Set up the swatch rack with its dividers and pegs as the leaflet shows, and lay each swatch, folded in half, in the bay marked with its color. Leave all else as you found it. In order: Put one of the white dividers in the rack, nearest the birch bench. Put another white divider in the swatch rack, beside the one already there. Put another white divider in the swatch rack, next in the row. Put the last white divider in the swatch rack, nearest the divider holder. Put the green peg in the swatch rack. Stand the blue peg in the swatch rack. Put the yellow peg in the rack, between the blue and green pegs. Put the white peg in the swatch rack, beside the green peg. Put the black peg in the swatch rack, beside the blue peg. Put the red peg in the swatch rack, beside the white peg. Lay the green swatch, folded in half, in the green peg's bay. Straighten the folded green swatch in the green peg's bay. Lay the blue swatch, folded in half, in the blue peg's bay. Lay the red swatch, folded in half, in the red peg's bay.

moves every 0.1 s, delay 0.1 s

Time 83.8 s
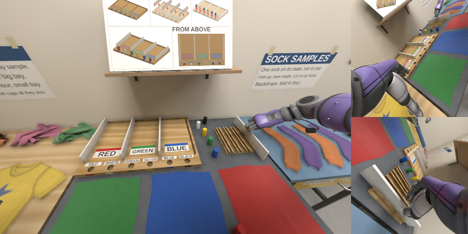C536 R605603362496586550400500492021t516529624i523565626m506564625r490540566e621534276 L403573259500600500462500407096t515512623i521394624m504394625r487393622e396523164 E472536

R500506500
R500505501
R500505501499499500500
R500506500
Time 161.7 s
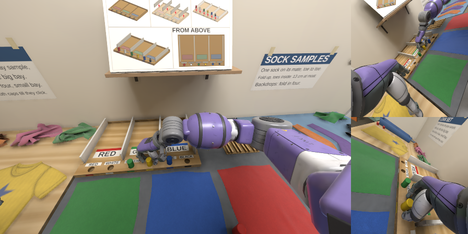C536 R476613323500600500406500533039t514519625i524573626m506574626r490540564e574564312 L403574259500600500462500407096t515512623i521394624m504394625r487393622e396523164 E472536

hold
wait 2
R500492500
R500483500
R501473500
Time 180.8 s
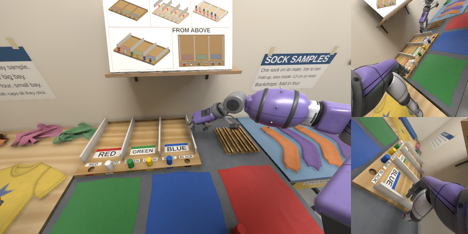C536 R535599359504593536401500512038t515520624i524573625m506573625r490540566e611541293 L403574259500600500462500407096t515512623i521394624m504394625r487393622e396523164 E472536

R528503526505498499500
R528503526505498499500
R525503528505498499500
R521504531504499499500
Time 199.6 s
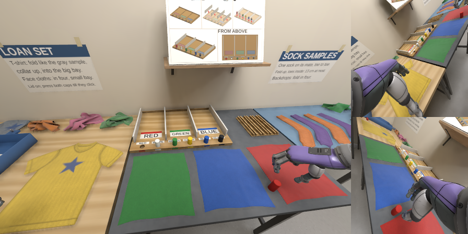C536 R593598301500600500429500570038t515520625i524573625m506573625r490540566e616513223 L397574260500600500462500407096t515512623i521394624m504394625r487393622e390523165 E472536

hold
hold
hold
hold
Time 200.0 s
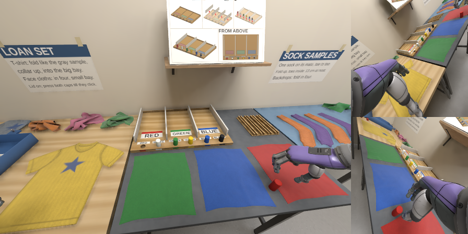C536 R595595303500600500429500570038t515520625i524573625m506573625r490540566e618510224 L399571261500600500463500407096t515512623i521394624m504394625r487393622e392520166 E472536

hold
hold
hold
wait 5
R500510500
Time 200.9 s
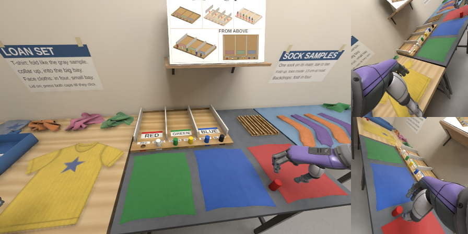C536 R595595303500600500429500570038t515520625i524573625m506573625r490540566e618510224 L399571261500600500463500407096t515512623i521394624m504394625r487393622e392520166 E472536

R499519500
R499523500
R500520500
R500512500
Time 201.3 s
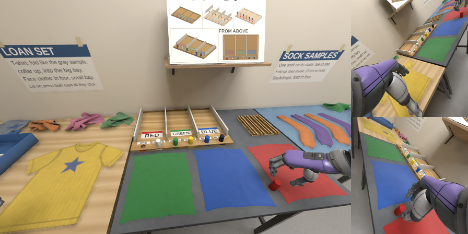C536 R595602303500600500429500570038t515520625i524573625m506573625r490540566e619513227 L399571261500600500463500407096t515512623i521394624m504394625r487393622e392520166 E472536

R500504500
hold
hold
R500501500
R500504500
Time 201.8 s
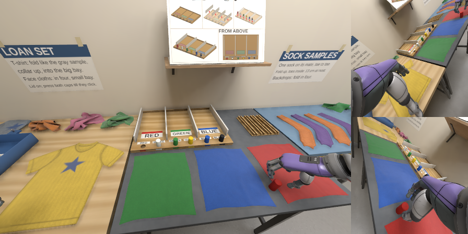C536 R595605303500600500429500570038t515520625i524573625m506573625r490540566e620515228 L399571261500600500463500407096t515512623i521394624m504394625r487393622e392520166 E472536

R500505500500499500500
R500505500
R500506500
R500506500
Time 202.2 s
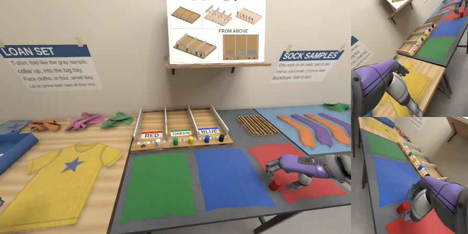C536 R595607303500600500428500569038t515520625i524573625m506573625r490540566e621516229 L399571261500600500463500407096t515512623i521394624m504394625r487393622e392520166 E472536

R500505499
R500505500
R500506500
R500506500
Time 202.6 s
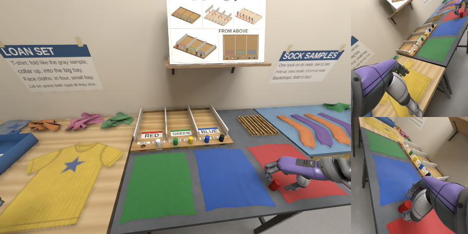C536 R595609303500600500428500569038t515520625i524573625m506573625r490540566e621517229 L399571261500600500463500407096t515512623i521394624m504394625r487393622e392520166 E472536

R500505500499500500500
R500505500
hold
R500501500
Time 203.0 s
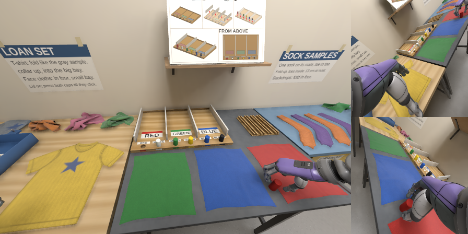C536 R595612303500600499428500569038t515520625i524573625m506573625r490540566e622519231 L399571261500600500463500407096t515512623i521394624m504394625r487393622e392520166 E472536

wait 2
Rt500506499i500496500m501496500
Rt500506499
Rt500505500i500496500m500496500
Rt500503500i500496500m500496500
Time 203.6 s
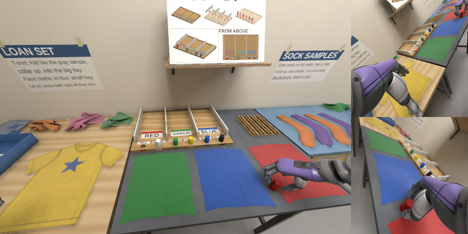C536 R595612303500600499428500569030t515525624i524570625m507570625r490540566e622519231 L399571261500600500463500407096t515512623i521394624m504394625r487393622e392520166 E472536

Rt500503500i500496500m500496500
Rt500503500i500496500m500496500
Rt500503500i500496500m500496500
Rt500503500i500496500m500496500
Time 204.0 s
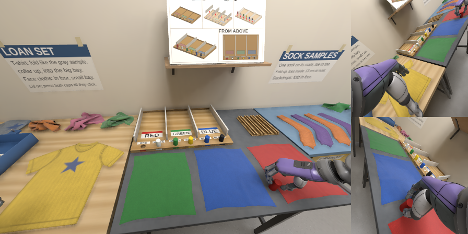C536 R595612303500600499428500569022t515528624i524565625m506565625r490540566e622519231 L399571261500600500463500407096t515512623i521394624m504394625r487393622e392520166 E472536

Rt500504500i500496500m500496500
Rt500499500i500495500m500501500
Rt500503499i499499499m500499499
Rt501509498i499497499m500497499r500500498
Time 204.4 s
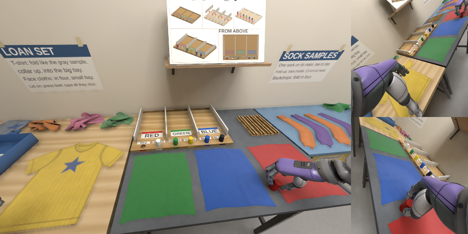C536 R595612303500600499428500569020t515528625i524562626m506563625r490540566e622519231 L399571261500600500463500407096t515512623i521394624m504394625r487393622e392520166 E472536

Rt501511498m500496499r500500497
Rt501509498
Ri499495499m500495499r500500497
Rm499495498r500500497
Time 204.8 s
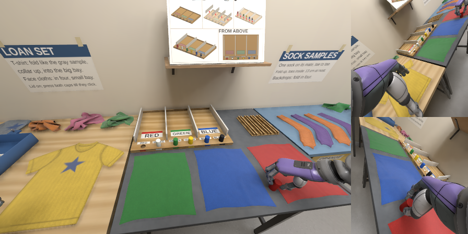C536 R595612303500600499428500569017t515530624i524563626m507563625r490540563e622519231 L399571261500600500463500407096t515512623i521394624m504394625r487393622e392520166 E472536

hold
Rr500500497
hold
hold
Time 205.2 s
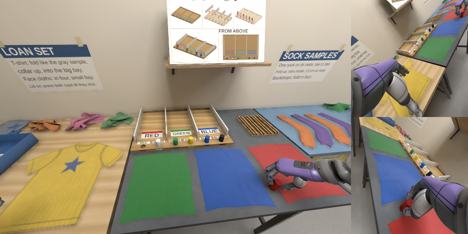C536 R595612303500600499428500569017t515530624i524562626m506562625r490541559e622519231 L399571261500600500463500407096t515512623i521394624m504394625r487393622e392520166 E472536

Rt500509498r500501498e500508494
Re500516488
R500500500e499519487
R500499500r500501499e498519488
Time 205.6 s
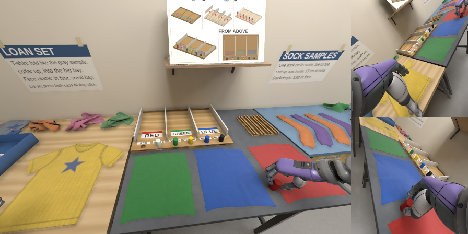C536 R595612303500600500428500569017t515530624i524562626m506562625r490541557e622522228 L399571261500600500463500407096t515512623i521394624m504394625r487393622e392520166 E472536

R500490500e498506489
R499480501e498494492
R498469501t501510497r500501499e496487492
R494463502e495484492
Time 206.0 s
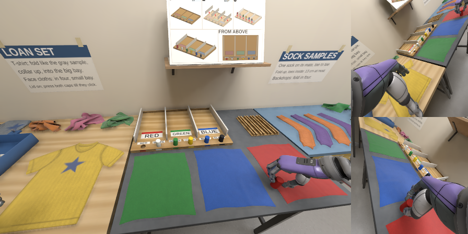C536 R594606303500600499428500569017t515530624i524562626m506562625r490542556e621526224 L398572261500600500463500407096t515512623i521394624m504394625r487393622e392520166 E472536

R481469507500501500500t501511497i499495498m500495498
R468480513t501512497i499494498m500494498
R461491516500501500500
R460497517500502500500
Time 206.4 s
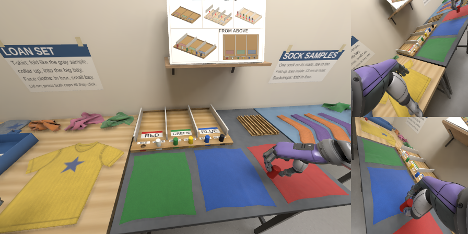C536 R588594304501600499428501570017t515530624i524562625m506562625r490543555e624517222 L402571257500600500463500407096t515512623i521394624m504394625r487393622e396520162 E472536

R458498517501502501500
R458498516501502501500e501486542
R457499516500502501500e502497542
R457499516500502501500e503512539
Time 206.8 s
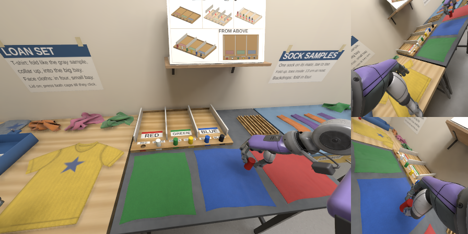C536 R570593311501600500430501572017t515530624i524562625m506562625r490543555e625509240 L402571257500600500463500407096t515512623i521394624m504394625r487393622e396520162 E472536

R458499517501503500500e503523538
R458498517501503500500e501527540
R459498516e496528543
R459498516500502500500
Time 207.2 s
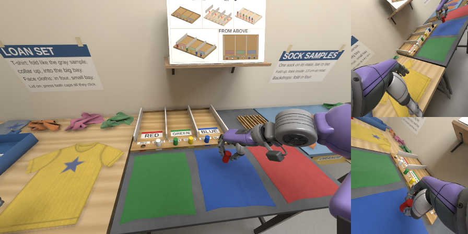C536 R551593318500600500433500574017t515530624i524562625m506562625r490543555e625517257 L402571257500600500463500407096t515512623i521394624m504394625r487393622e396520162 E472536

R458499515500503500500
R457500512501504500500
R457500510501504500500
R456499509500504500500
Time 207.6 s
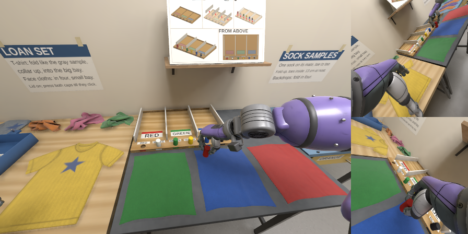C536 R532593324501600500436500577017t515530624i524562625m506562625r490543555e620529278 L402571256500600500463500407096t515512623i521394624m504394625r487393622e396520161 E472536

R456499509500505500500
R457500509501505500500
R457500508501504501500
R456500508500504500500e457515535
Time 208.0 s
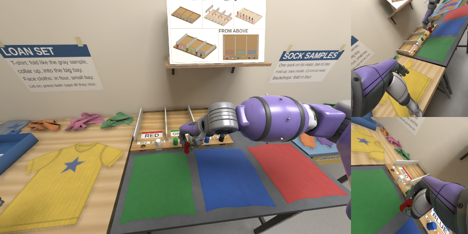C536 R513592328500600500442500581017t515530624i524562625m506562625r490543555e605539298 L402571256500600500463500407096t515512623i521394624m504394625r487393622e396520161 E472536

R456500509500504500500
R455500509501504500500
R456500509501504500500
R456500509500504500500
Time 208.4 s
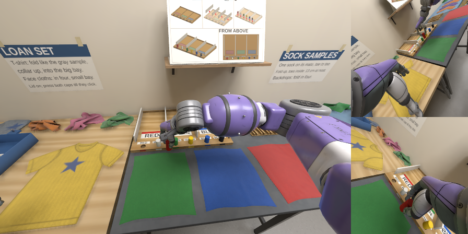C536 R494592331500600500447500585017t515530624i524562625m506562625r490543555e585546311 L402571256500600500463500407096t515512623i521394624m504394625r487393622e396520161 E472536

R457501510500504500500
R457502513501504500500
R461504518501504501500e460501508
R464507523500503501500e464501505
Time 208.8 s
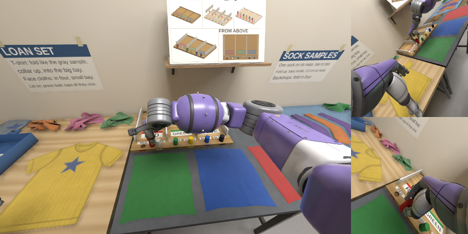C536 R475593336501600500453501588017t515530624i524562625m506562625r490543555e565550318 L402571256500600500463500407096t515512623i521394624m504394625r487393622e396520161 E472536

R469515525500502500500e468506501
R475522524501502500500e473510499
R487524515e486511497
R496522505e497511497
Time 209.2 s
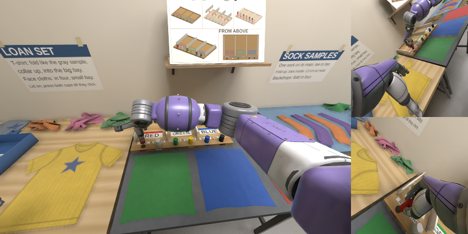C536 R462600346501600500456501590017t515530624i524562625m506562625r490543555e550552319 L402571256500600500463500407096t515512623i521394624m504394625r487393622e396520161 E472536

R501513501e502506498
R501506500500500501500
hold
hold
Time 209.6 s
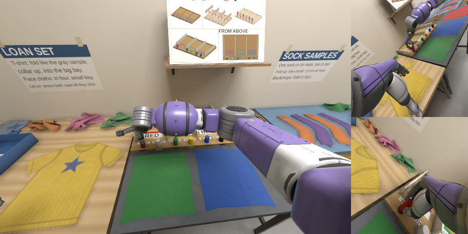C536 R458605350500600500456500590017t515530624i524562625m506562625r490543555e545555321 L398571261500600500463500407096t515512623i521394624m504394625r487393622e392520166 E472536

hold
R501500500
R501502499
R502504498
R502504499
R501504500
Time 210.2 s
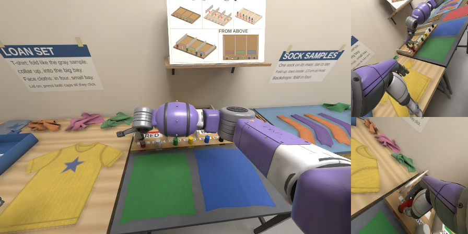C536 R459606350500600500456500590017t515530624i524562625m506562625r490543555e546555321 L398571261500600500463500407096t515512623i521394624m504394625r487393622e392520166 E472536

R500504500
R499504499
R500505499
R500506500
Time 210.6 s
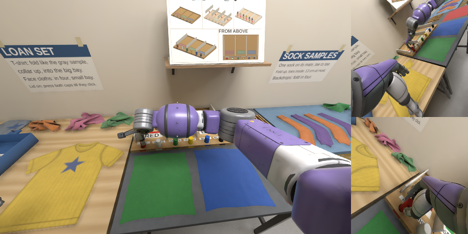C536 R459607350500600500456500590017t515530624i524562625m506562625r490543555e546556321 L399571261500600500463500407096t515512623i521394624m504394625r487393622e392520166 E472536

R501499501
hold
R500498500
hold
